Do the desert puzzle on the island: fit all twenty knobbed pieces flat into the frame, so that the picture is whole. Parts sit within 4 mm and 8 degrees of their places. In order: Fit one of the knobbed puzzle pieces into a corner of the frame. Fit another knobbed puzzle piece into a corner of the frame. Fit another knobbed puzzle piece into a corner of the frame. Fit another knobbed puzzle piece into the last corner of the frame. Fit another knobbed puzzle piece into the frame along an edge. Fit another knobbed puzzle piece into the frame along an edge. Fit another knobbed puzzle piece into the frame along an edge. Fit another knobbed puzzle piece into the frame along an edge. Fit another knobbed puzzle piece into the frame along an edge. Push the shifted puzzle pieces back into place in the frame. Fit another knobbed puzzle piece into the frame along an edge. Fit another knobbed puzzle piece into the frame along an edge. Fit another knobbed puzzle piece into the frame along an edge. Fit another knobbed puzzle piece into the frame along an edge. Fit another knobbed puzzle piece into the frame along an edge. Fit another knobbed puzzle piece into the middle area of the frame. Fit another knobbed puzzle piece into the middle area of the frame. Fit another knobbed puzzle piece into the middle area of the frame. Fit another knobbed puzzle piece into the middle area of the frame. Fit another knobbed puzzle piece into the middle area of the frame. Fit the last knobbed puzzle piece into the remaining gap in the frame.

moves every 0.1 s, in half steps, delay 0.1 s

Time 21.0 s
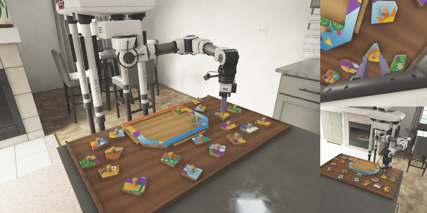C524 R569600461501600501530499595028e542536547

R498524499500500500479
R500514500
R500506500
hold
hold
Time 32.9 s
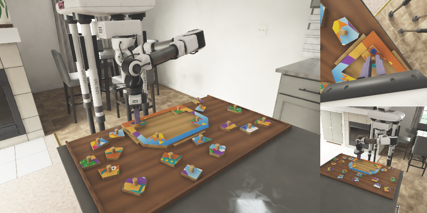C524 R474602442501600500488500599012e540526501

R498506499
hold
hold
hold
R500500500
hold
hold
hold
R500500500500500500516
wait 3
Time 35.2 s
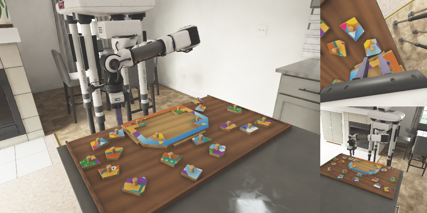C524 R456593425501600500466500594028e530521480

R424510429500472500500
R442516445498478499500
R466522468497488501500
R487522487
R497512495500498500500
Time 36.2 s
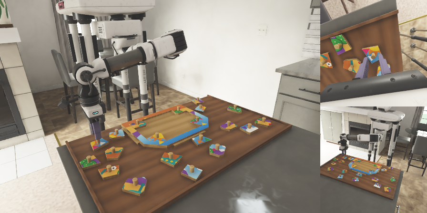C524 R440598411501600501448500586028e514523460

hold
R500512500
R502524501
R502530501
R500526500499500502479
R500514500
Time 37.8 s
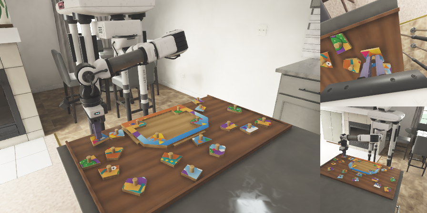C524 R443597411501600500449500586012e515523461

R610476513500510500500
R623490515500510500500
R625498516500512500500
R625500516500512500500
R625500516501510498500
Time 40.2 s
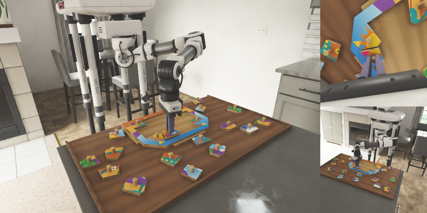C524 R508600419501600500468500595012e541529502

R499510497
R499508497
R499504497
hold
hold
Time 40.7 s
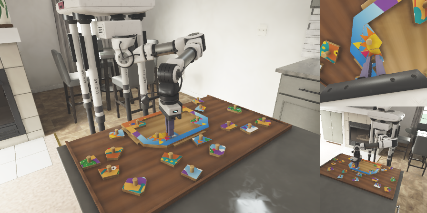C524 R507602419501600500468500595012e541530501

hold
R500500500500500500517
hold
hold
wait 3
R500490500
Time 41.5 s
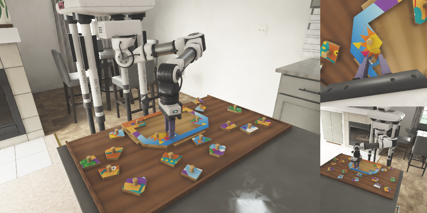C524 R507602419501600500468500595029e541530501

R500470500
R516458497500496500500
R541460490500492500500
R573472484500484500500
R598488475500478500500
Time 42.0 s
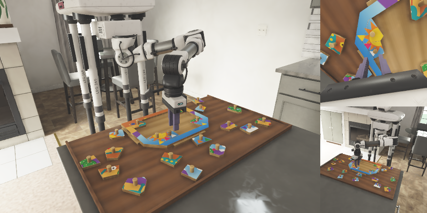C524 R513594417501600500464500593029e541527502

R603502475500478500500
R587512478501480498500
R562518484501486498500
R533522490
R512518495498498499500
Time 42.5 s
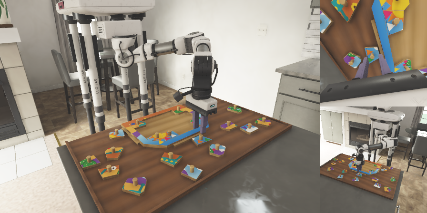C524 R535596412501600501449500586029e541529502

R503510499
hold
hold
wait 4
R500512500
R500526500
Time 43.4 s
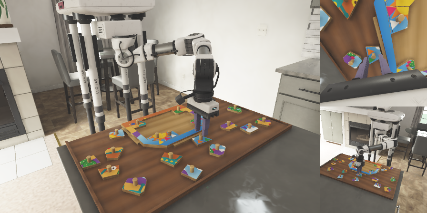C524 R536598412501600500449501586029e541531502

R500530500
R500524500500500500478
R500514500
hold
hold
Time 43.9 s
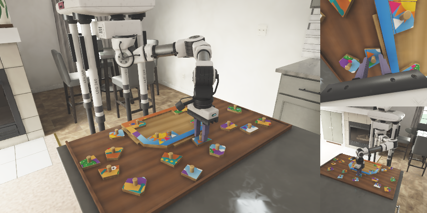C524 R536604412501600500449501586027e542534501

hold
hold
R500496500
R500480500
R501462504
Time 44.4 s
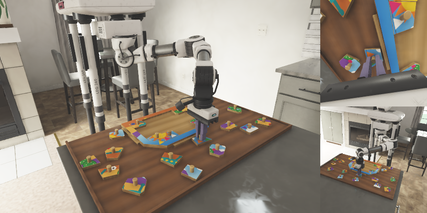C524 R536603412501600500449500586012e542533501

R498448518500496500500
R492442537500492500500
R483460572500488500500
R477484598500484500500
R480512592502484501500
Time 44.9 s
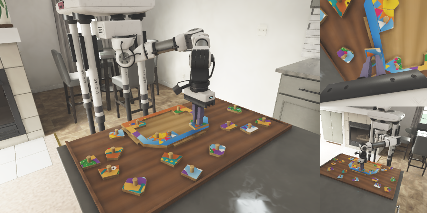C524 R533592423502600500443501582012e542526510

R487530567502488501500
R491536533
R496530511
R499518502
hold
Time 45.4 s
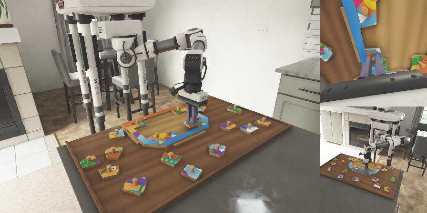C524 R530599435501600501437500578012e543526523

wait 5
R499502497
R499504497
R499506497
R500510500
R502512501
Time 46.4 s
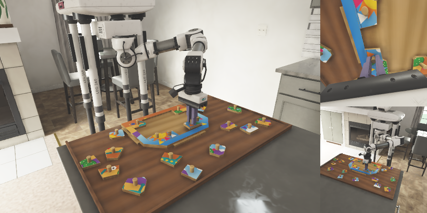C524 R530600435501600501438501578012e544527523

R502512501
R504510501
R504508501
hold
hold
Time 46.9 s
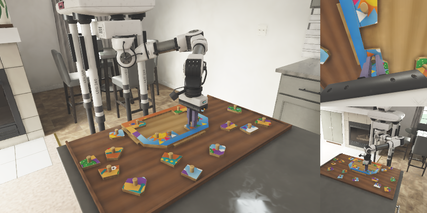C524 R531602435501600501437500578012e544529523

hold
hold
R501500498500500500516
hold
hold
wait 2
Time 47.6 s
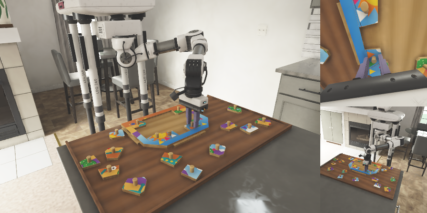C524 R531603435501600501437500578028e544529522

hold
R500490500
R499470502
R494460487500496500500
R480462464500492500500
R467472433500486500500
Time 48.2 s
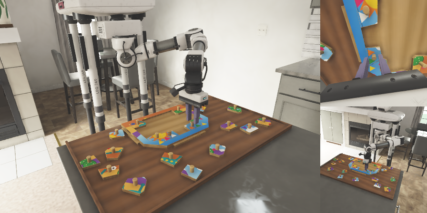C524 R531597434501600500437500577028e543526522

R456486410500482500500
R447494397500478500500
R445498392500478500500
R445500392500478500500
R446504394498478499500
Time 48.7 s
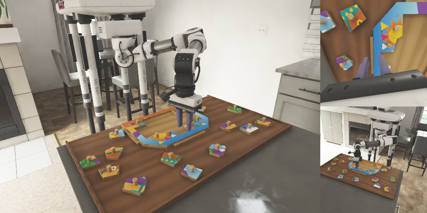C524 R519593410501600501425500566028e539525497

R451508404498478499500
R461512420498482499500
R474518445500488500500
R486522472500494500500
R495518490
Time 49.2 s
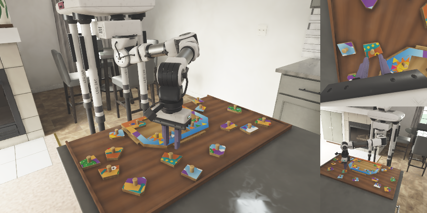C524 R507596387501600501414501552028e528528474

hold
R501502498
hold
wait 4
R502512501
R502524501
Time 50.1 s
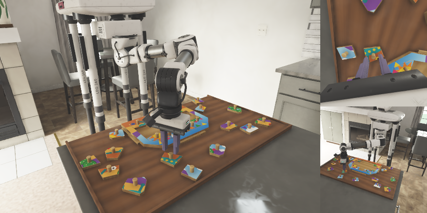C524 R507598386501600501414501551028e527530473

R502528501
R500524500500500500479
R500514500
hold
hold
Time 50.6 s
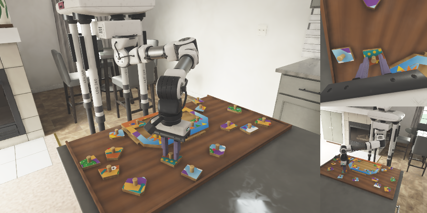C524 R507604386501600501414501551028e528533472

hold
R500500500
hold
hold
R500498500
R500480500
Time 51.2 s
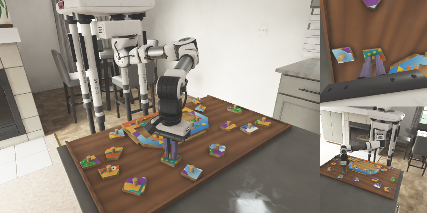C524 R507604386501600500414501551012e528533473

R499460504500498500500
R494448523500490500500
R487446546500480500500
R477458579500466500500
R467476607500454500500
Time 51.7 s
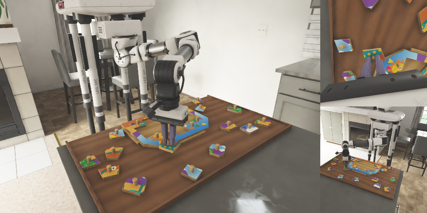C524 R505593392501600500409501542012e530526477

R465492621500448500500e535468591
R464498625501446503500
R462500624501446503500e525480590
R462500624502446501500e524498588
R462502624502446501500e518496586
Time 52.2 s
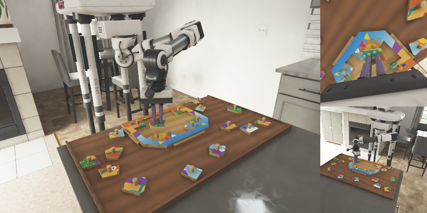C524 R495591425501600499400501495012e538517501

R465508621502448501500e515504583
R471518602502456501500e516524568
R478530575500468500500e512528548
R487534540500482500500
R496532513
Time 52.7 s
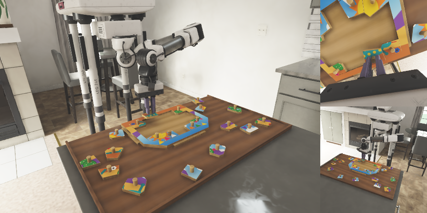C524 R487595451501600500409501458012e542520520

R499520502502498501500
hold
hold
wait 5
R499504502
R497508501
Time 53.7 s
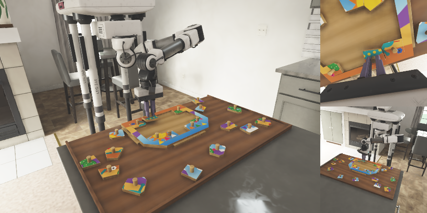C524 R487599451501600500410501456012e542522520

R498510499
R500510500
R500510500
R497510501
R497508501
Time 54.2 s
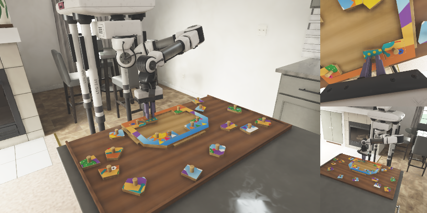C524 R487601451501600500410501456012e542523520

R499506502
hold
hold
hold
R500500500500500500516
hold
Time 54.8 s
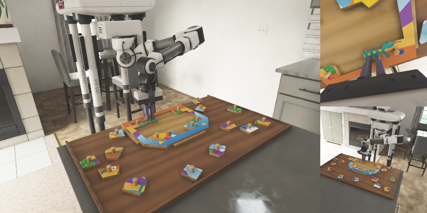C524 R487602452501600500410501456012e543524519

hold
hold
hold
hold
R500490500
R500470500
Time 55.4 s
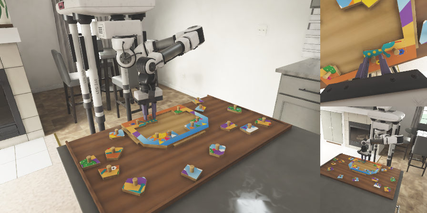C524 R487602452501600500410501456028e543524519

R492460485500496500500
R476462457500488500500
R460472424500478500500
R449486399500470500500
R440496386500466500500
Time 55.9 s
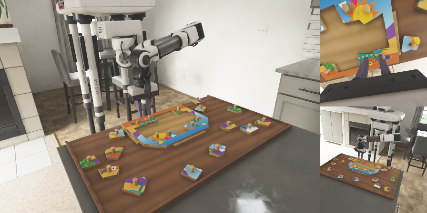C524 R481594440501600500416501446028e540519510

R438498381500464500500e452504369
R438500381498464499500e445510377
R438502381498466499500
R442506388498468499500
R451512404500472500500
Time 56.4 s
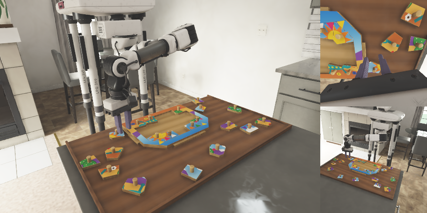C524 R464593408501600500437501422028e527519476

R465518432499480502500
R481524462497488501500
R495522484
hold
R501502498
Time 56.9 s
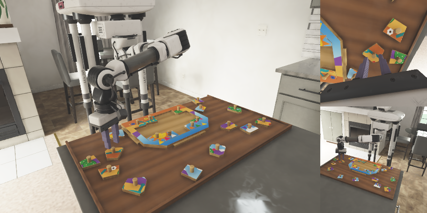C524 R458598396501600500448500415028e517523462

hold
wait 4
R500512500
R500524500
R500530500
R501524498500500500479
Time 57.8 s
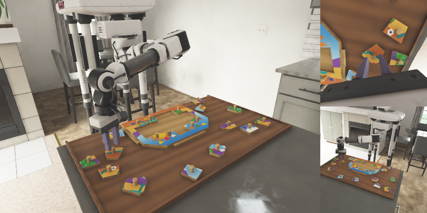C524 R458601396501600500447500415028e517525462

R501514498
hold
hold
hold
hold
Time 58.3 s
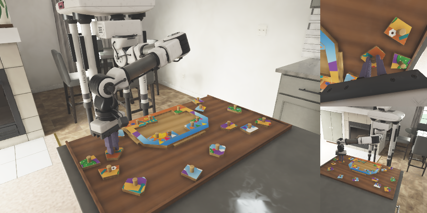C524 R458604395501600500447500415013e517526461

R500496500
R500480500
R501462503500502500500
R510448516500516500500
R522444530500536500500
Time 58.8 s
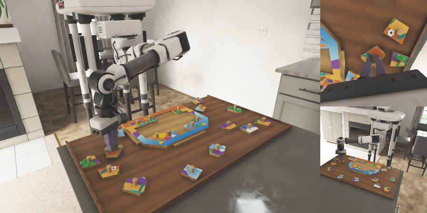C524 R458600395501600499447500415012e517524462

R534458549500560500500
R543480562502576501500
R547494568502584501500
R549498571502586501500
R547500570500586500500
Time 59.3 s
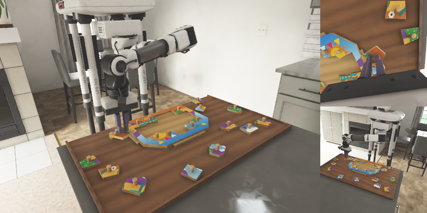C524 R467591409501600500410500456012e527521476

R547500570500586500500
R547500570500586500500
R547500570502586501500
R547500570502586501500
R547500570500586500500
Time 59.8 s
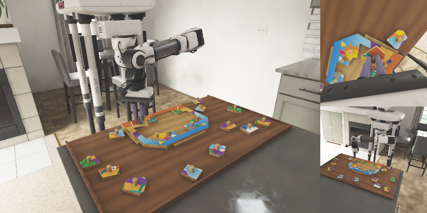C524 R480591428500600499406501534012e538525496

R547502570500586500500
R547500570501586498500
R547502570501586498500e515532591
R545506567502584501500
R542518560502574501500
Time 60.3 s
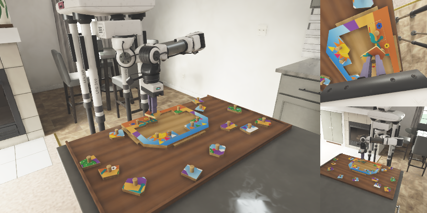C524 R492591447501600499458501591012e544531521

R533528547500558500500
R519534527501534498500
R505532510
R500520500
R501506498500502500500
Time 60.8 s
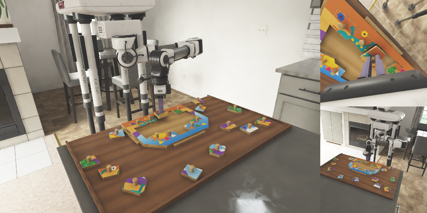C524 R499598457501600500500500600012e545539535

hold
hold
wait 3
R500502500
R498504499
R498506499
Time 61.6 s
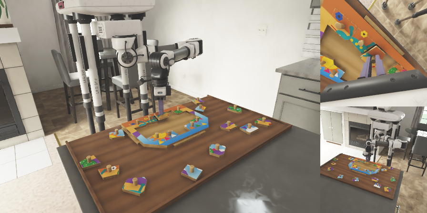C524 R499599457501600500501500600012e545539535

R498510499
R500512500
R499510502
R497510501
R497508501
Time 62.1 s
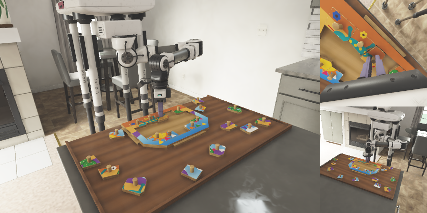C524 R499602457501600500501500600012e545540535

hold
R500502500
hold
hold
R500502500500500500516
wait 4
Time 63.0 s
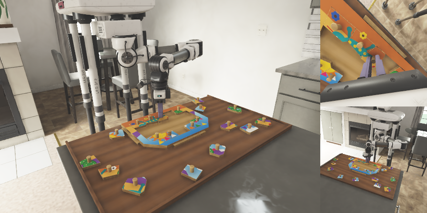C524 R498603457501600500501500600016e545541534

hold
R500488500
R500468500
R511458512500494500500
R532462531500484500500
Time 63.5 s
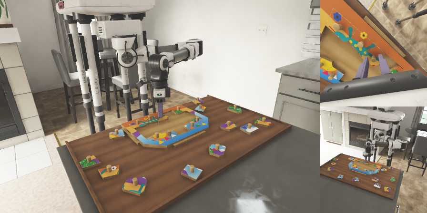C524 R498600457501600500501500600028e545539535

R555472551500474500500
R574484570500464500500
R585494582500458500500
R590500586500456500500
R590500586502456501500
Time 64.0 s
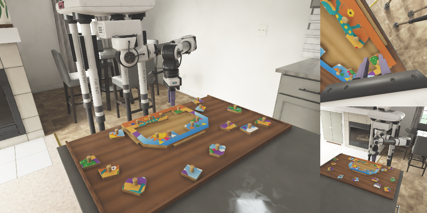C524 R514593472501600500475501597028e538537559

R588500585502456501500
R588500584500458500500e443512585
R588502584500458500500
R580506577501460498500
R567512564501468498500
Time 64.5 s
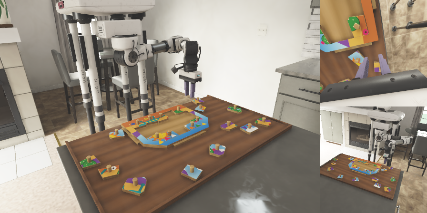C524 R537594495500600500439500579028e523539584

R546518545500478500500
R524522523500488500500
R510518508503494499500
hold
R500502500
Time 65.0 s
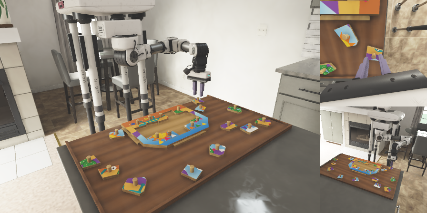C524 R548598505500600500425500566028e517542590

hold
hold
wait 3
R500512500
R500524500
R500528500
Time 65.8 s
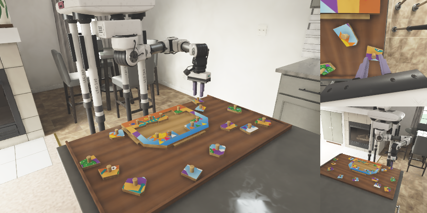C524 R548599505501600501425500566028e518542590

R500524500498500499479
R500514500
hold
R500500500
hold
